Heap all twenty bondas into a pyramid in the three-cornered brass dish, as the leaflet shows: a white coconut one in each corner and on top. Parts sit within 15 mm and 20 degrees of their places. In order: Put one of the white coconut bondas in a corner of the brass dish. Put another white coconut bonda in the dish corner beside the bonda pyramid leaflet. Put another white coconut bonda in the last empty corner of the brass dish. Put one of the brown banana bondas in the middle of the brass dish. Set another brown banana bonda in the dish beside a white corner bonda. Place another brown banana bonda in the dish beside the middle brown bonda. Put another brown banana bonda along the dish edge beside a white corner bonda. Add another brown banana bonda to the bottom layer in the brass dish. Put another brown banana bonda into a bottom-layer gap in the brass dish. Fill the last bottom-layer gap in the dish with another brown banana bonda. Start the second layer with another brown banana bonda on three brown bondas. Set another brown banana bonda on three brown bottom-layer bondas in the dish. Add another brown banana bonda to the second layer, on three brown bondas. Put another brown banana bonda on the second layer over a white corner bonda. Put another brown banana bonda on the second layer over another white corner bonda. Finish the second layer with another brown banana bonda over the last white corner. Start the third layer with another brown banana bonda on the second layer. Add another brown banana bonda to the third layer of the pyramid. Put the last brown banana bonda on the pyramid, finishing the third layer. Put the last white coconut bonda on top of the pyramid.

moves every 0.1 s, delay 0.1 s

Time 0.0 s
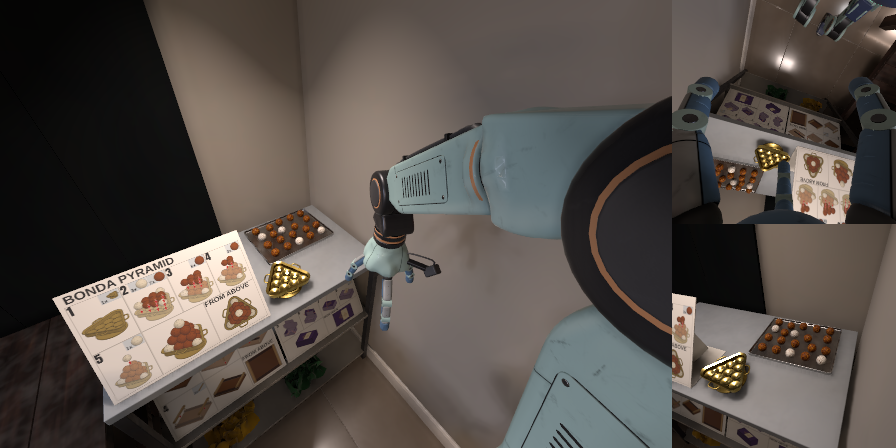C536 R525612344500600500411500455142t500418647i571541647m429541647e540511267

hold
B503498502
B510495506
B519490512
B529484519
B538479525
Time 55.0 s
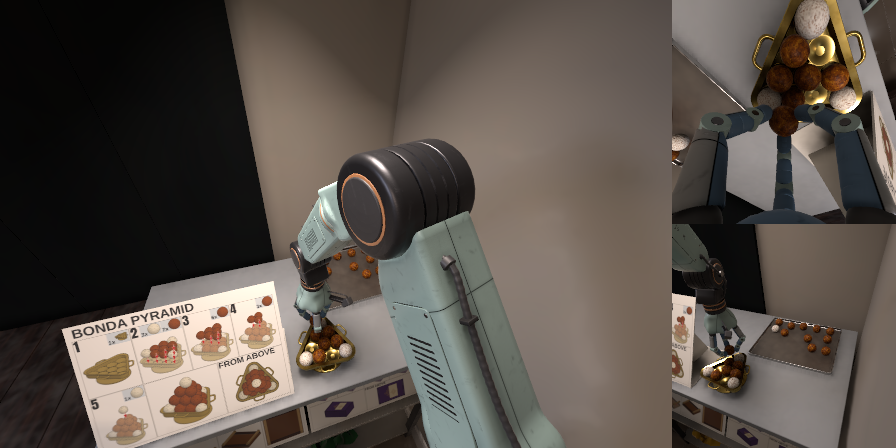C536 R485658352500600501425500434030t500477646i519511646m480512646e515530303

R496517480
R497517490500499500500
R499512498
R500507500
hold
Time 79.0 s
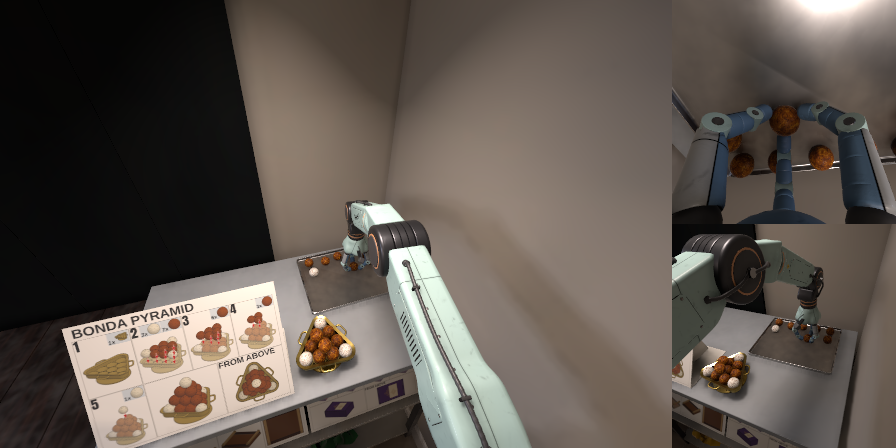C536 R518675427499600503407498536033t500477647i522513646m479512647e530582345

Rt500505498i493496497m507496497
R500500500
R500494500t500506498i492496497m508495497
R499488498500499500500
R497483488500498500500
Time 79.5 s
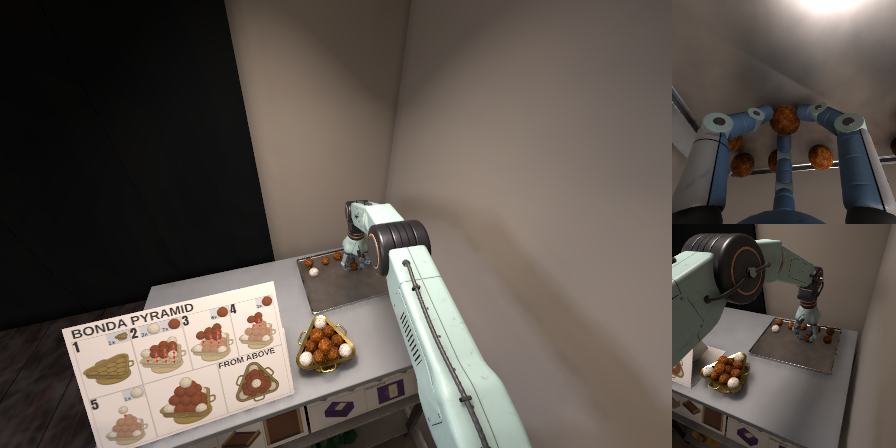C536 R518674427500600503407498536030t500478646i521512646m480512646e530581344

R494480477500496500500m507496497
R490480466500491500500
R488483458499486500500
R489486458499483499500
R490488461499482499500
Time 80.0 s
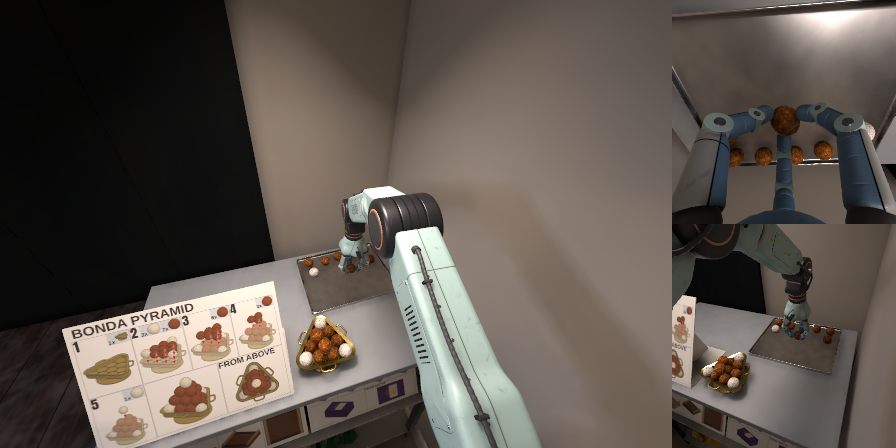C536 R514665413499600504403498523029t500478646i520512646m480511646e528560336

R490490463499481500500
R490492465499481500500i494495497
R491493467498482499500
R490493467498482499500
R491493468499482500500
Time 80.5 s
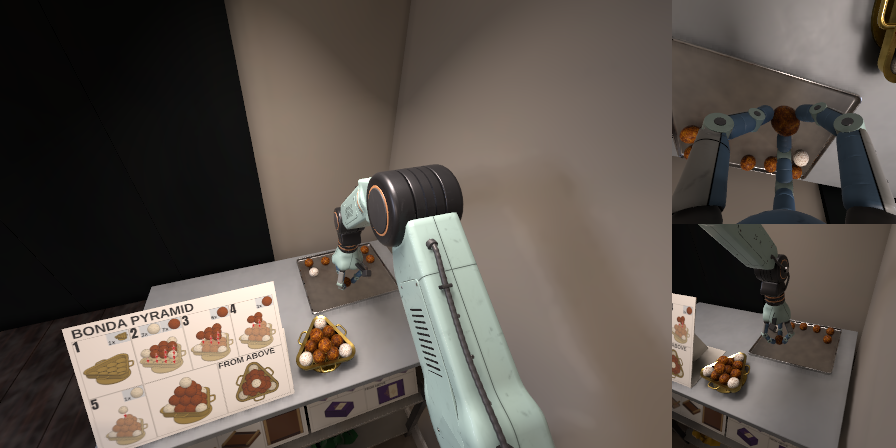C536 R508659391499600502401500485029t500479646i520511646m481511646e525542322

R491493467499482500500
R491494466499483500500
R490495464499482500500
R489495461499482499500
R489495460499483499500
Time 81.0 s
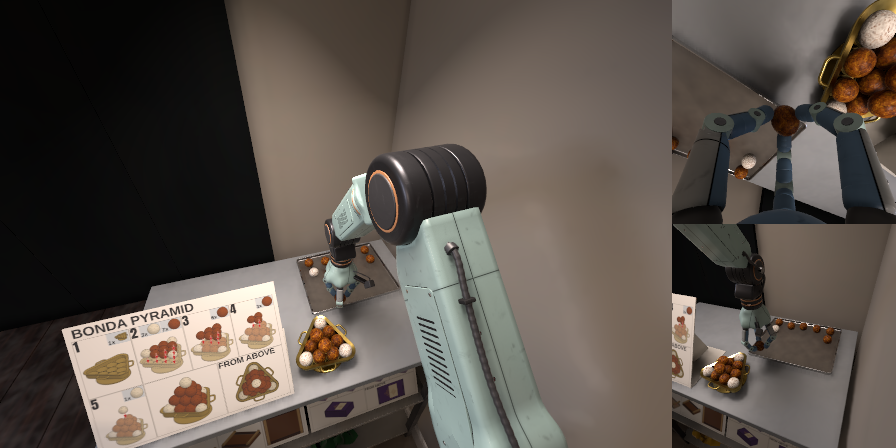C536 R502656371499600501412500452028t500479646i520511646m481511646e523532311

R489497460499484500500
R490500463499488500500
R492505470499493500500i494497498m506496498
R493509478
R496512488
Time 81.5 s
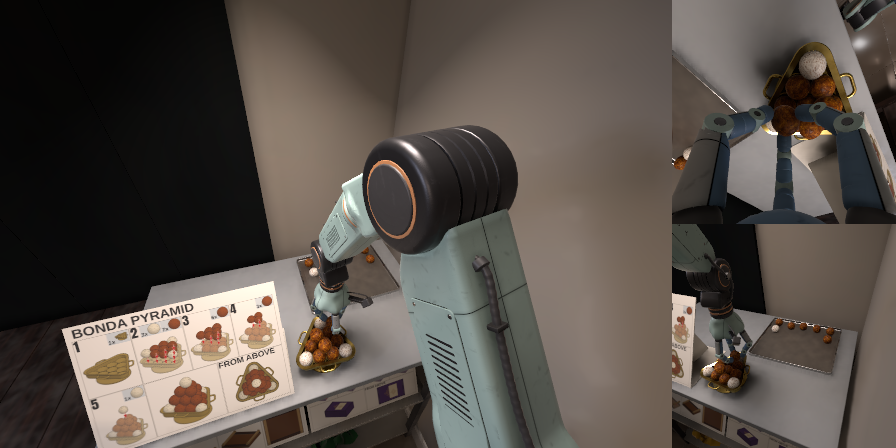C536 R497657352500600501425500434028t500479646i520511646m481511646e521527302

R499511496
R500507500
hold
hold
hold
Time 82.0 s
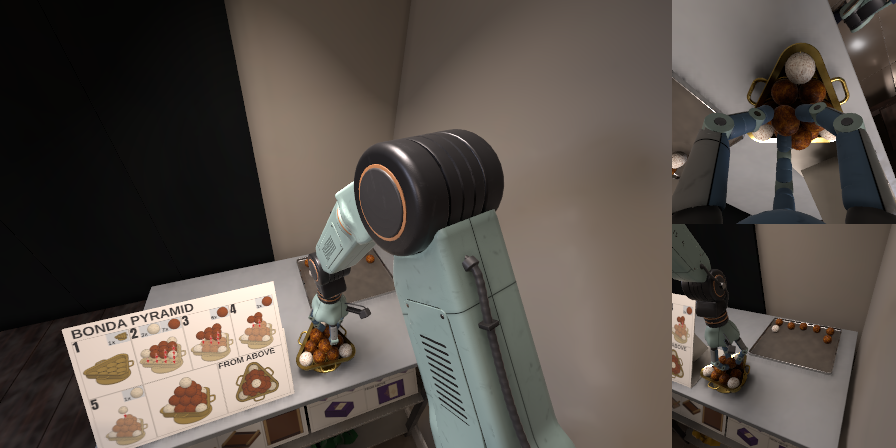C536 R496660350500600500425500434028t500479646i520511646m481511646e520528304

R501501501t500502499i497498499m503498499
R501501502t500499500i500499500m501500500
R500501502t500498500i502501500m498501500
R500499500t500496500i504502500m496502500
R500492500t500491500i507505500m492504500
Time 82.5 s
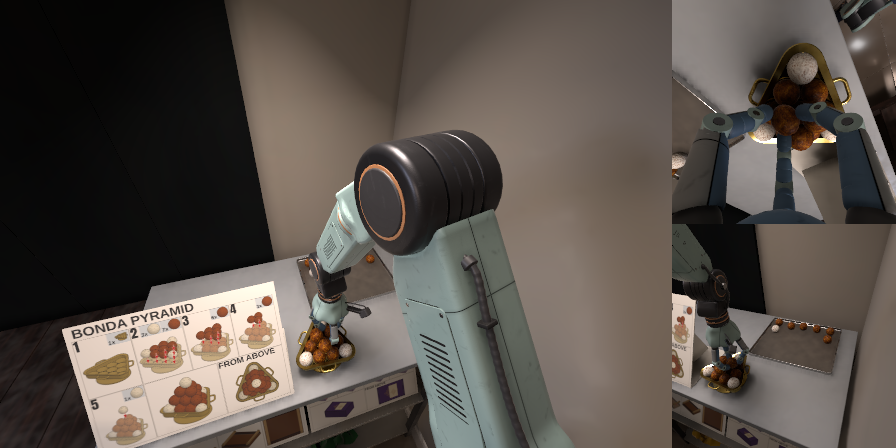C536 R496661351500600500425500434032t500477646i521512646m480512647e520529304

R501484501i506504500
R504483508500501500500i504503500
R507486517500502500500i501501500m498501500
R513491530501506500500
R518496540502510501500
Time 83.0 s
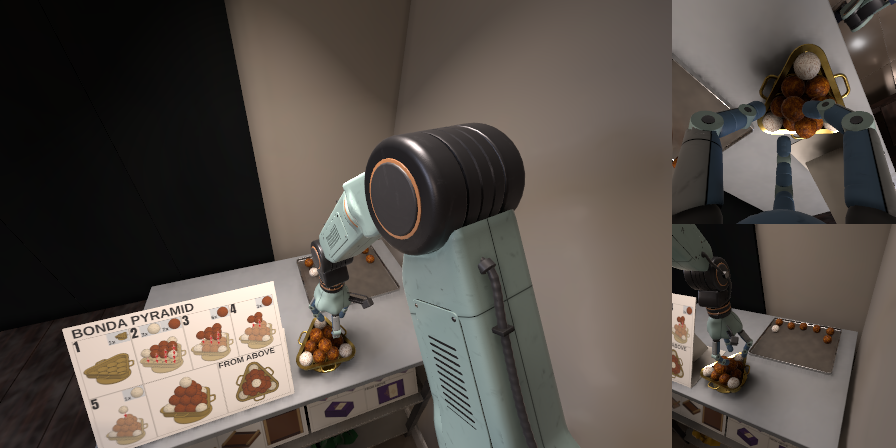C536 R498654354499600500424500435047t500468646i527516646m473516647e523526302

R521500545502512501500
R522502547503514501500
R521503546503516501500
R521504545504517502500
R521506544504518502500
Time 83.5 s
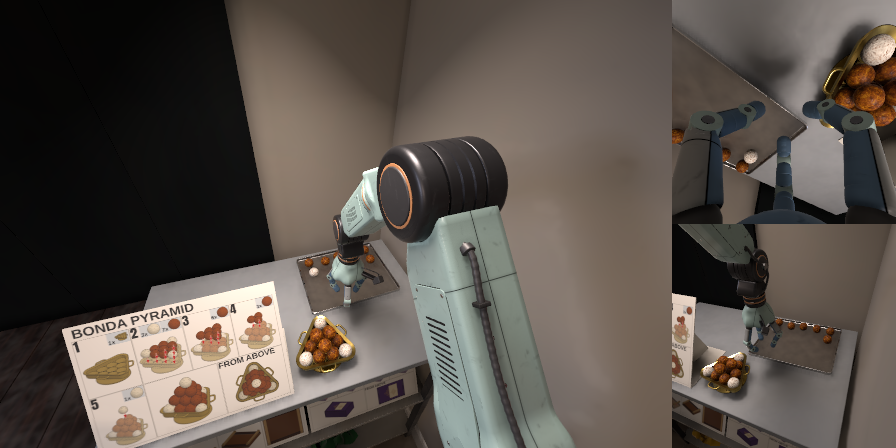C536 R509653378498600504411500455047t500468646i527516646m473516647e527533313

R520506543504518501500
R520506544504518501500
R519507545504517501500
R520509546504517502500
R520509545504516502500
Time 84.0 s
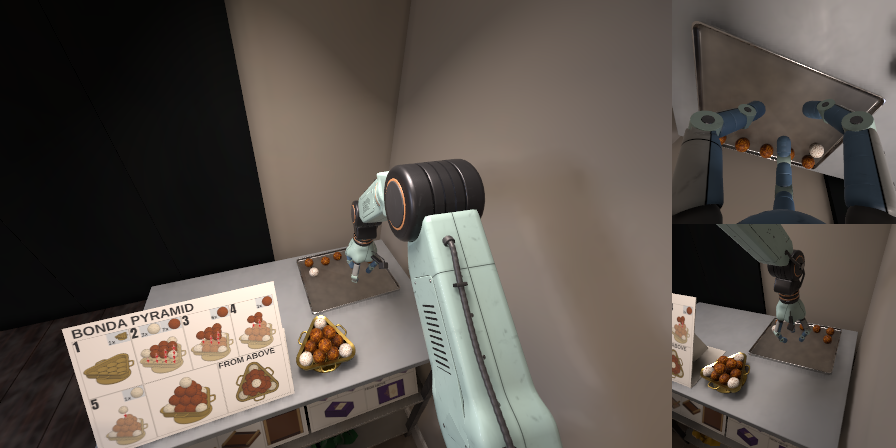C536 R521656403498599511401499488047t500468646i527516646m473516647e532545326

R520510545503514501500
R520511545503512501500
R518513542503509501500
R515514537502506500500
R510514526502503500500
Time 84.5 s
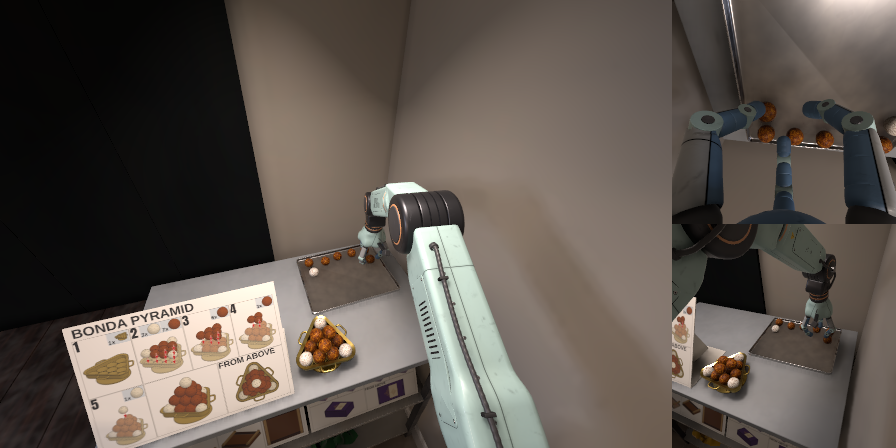C536 R533663430499599516401496514047t500468646i527516646m473516647e538569341

R506512516
R503507507
hold
hold
hold
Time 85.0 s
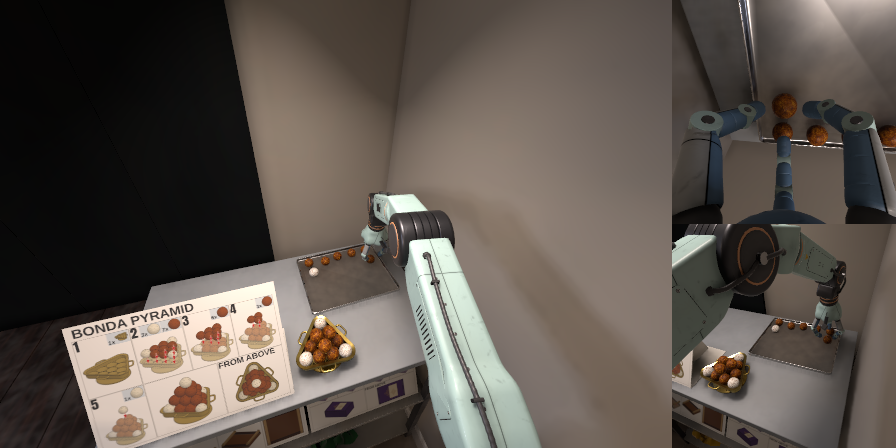C536 R535667436499598518401496515047t500468646i527516646m473516647e539575344

R499511502t500505500i496498500m505497500
R499521503
R500521503i496498500
R500513502t500505500i496498500m505497500
R500507501t500505500i496498500m505497500
